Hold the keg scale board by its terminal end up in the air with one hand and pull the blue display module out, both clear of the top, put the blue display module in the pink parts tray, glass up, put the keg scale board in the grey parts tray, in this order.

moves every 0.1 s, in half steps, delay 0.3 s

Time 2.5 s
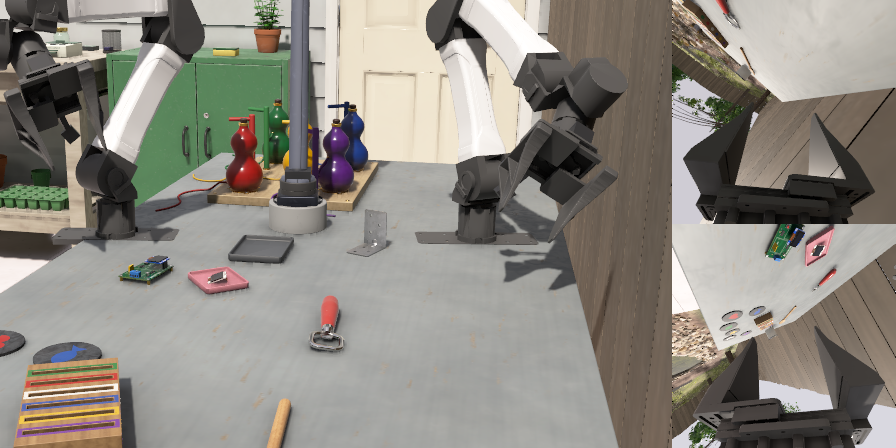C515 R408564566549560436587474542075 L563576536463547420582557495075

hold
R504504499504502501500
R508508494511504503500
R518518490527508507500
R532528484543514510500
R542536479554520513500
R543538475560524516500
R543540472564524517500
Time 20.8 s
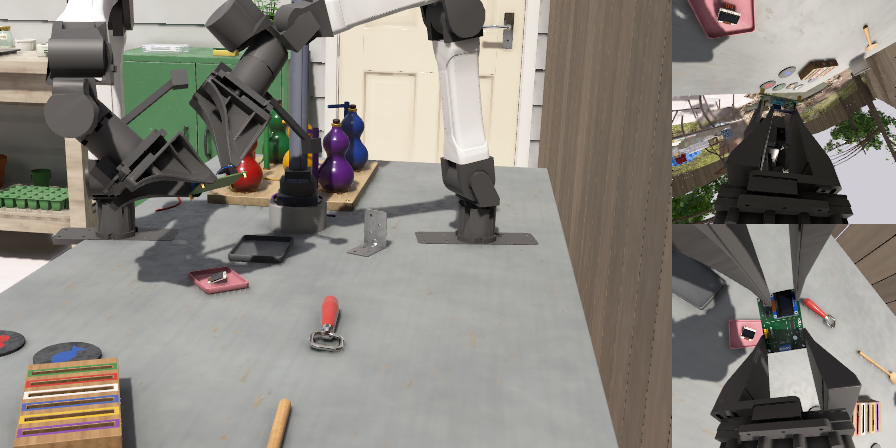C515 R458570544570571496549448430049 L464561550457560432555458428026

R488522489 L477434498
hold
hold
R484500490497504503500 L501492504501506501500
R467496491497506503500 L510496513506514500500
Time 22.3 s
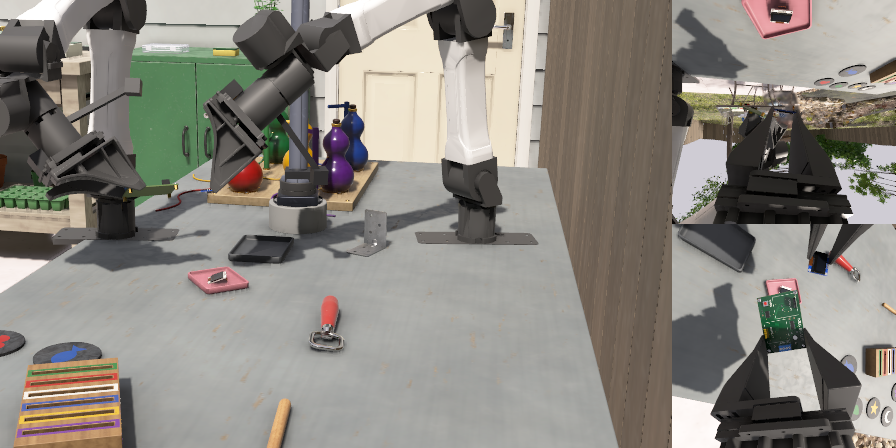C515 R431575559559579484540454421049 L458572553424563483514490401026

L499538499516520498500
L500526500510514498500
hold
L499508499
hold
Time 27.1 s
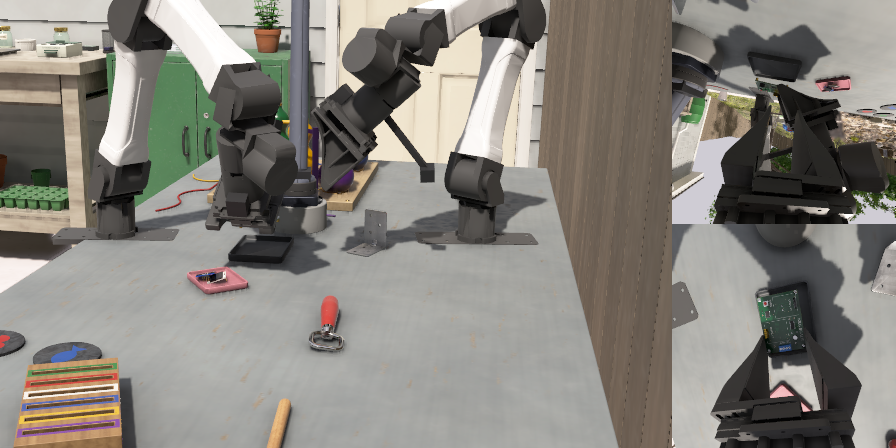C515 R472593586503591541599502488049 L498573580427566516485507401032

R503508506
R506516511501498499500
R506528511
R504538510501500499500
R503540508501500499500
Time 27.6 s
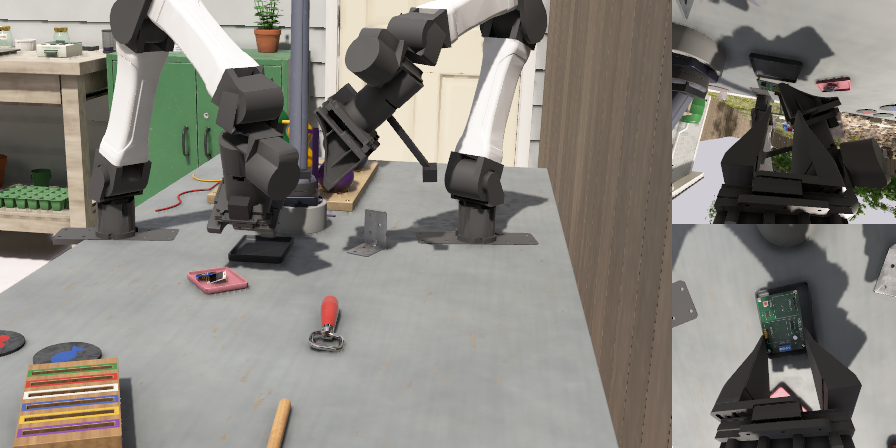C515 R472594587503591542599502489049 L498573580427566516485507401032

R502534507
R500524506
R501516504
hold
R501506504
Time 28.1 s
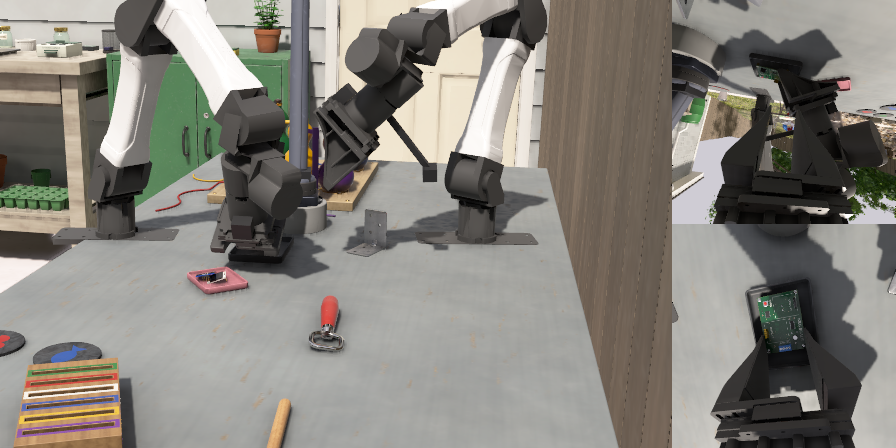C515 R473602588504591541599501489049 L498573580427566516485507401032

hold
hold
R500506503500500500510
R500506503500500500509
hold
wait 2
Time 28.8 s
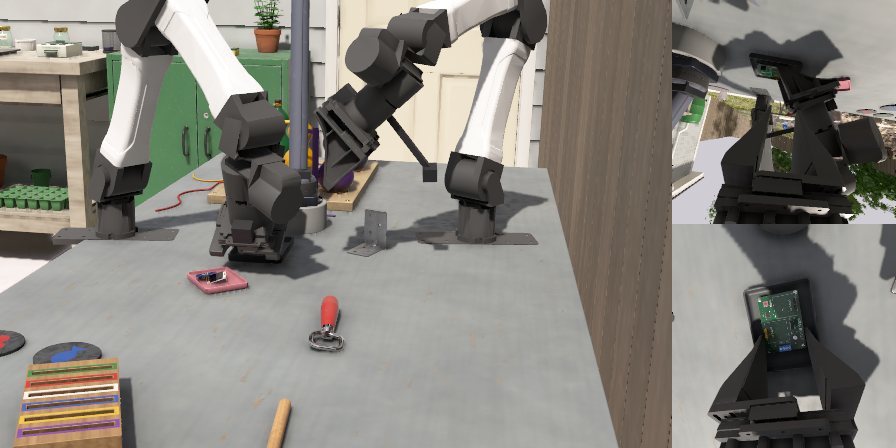C515 R473603588504591542599501489053 L498573580427566516485507401032

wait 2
R500494503
R499480504
R490456507
R482434510
R464424523
R447430532
R438448535
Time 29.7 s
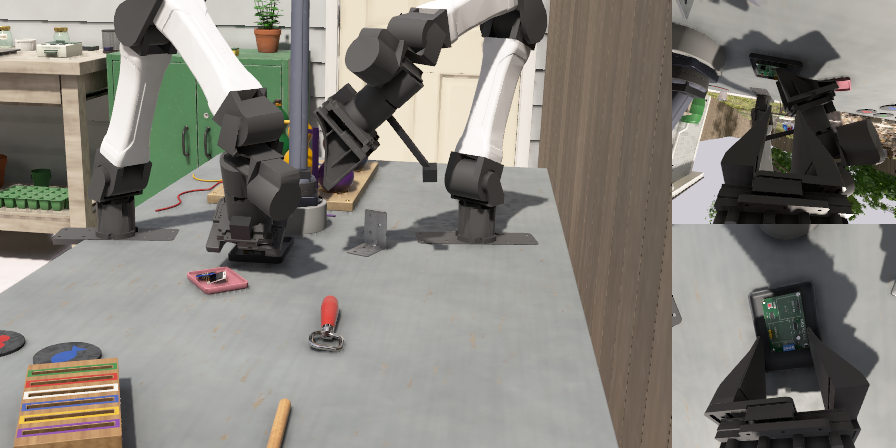C515 R472600589503591542599502489058 L498573580427566516485507401032

R443468531
R455482524
R471490516
R485496507
R492498503
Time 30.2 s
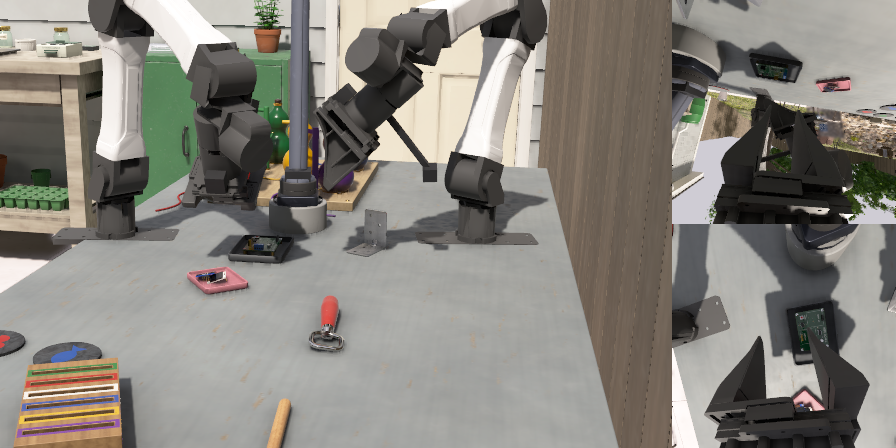C515 R461586595504591542599501489058 L498573580427566516485507401032

hold
hold
hold
hold
hold
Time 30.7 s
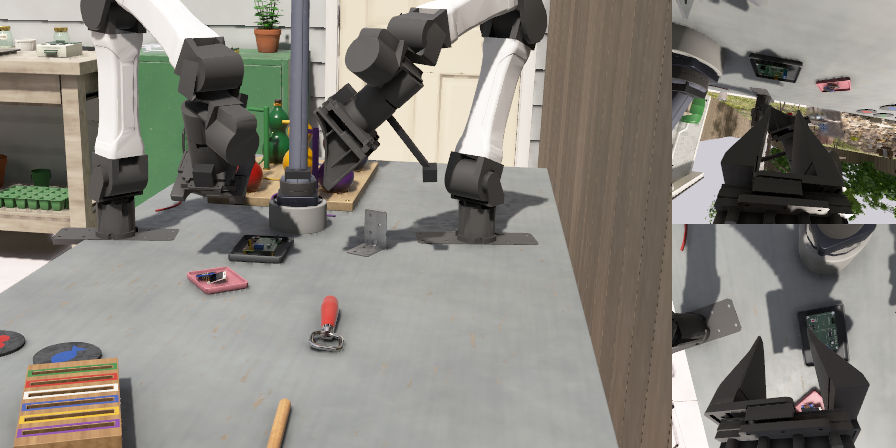C515 R458585597504591542599500489058 L498573580427566516485507401032

hold
hold
hold
hold
hold
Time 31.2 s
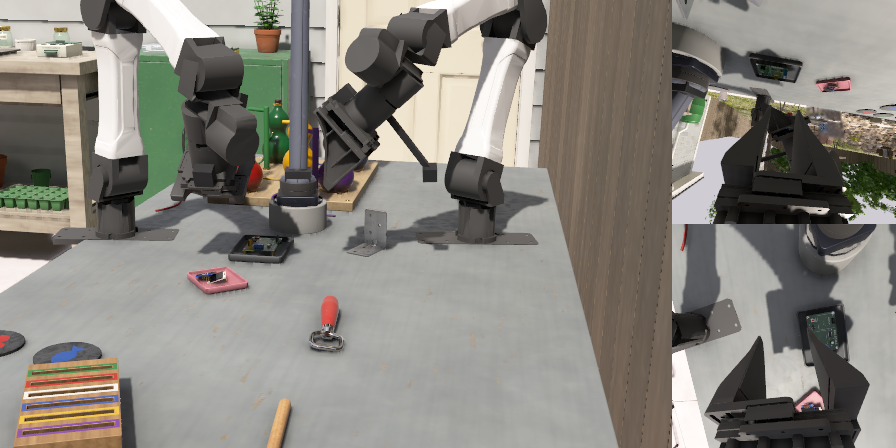C515 R458585597504591542599500489058 L498573580427566516485507401032

hold
hold
hold
hold
hold
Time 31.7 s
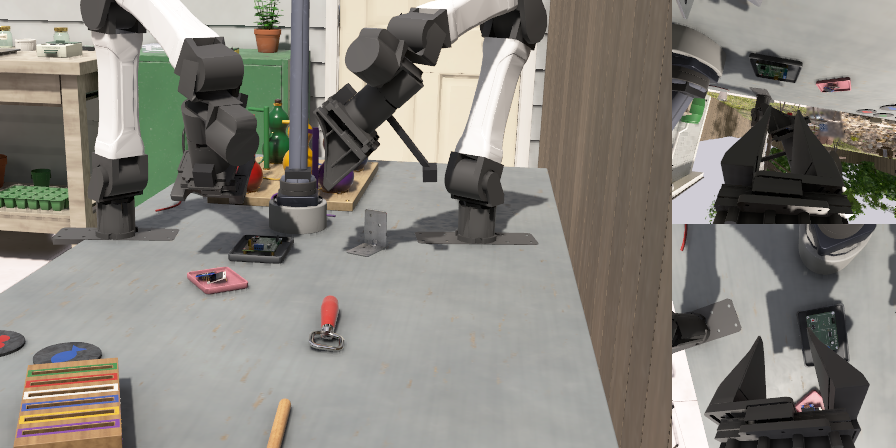C515 R458585597504591542599500489058 L498573580427566516485507401032

done
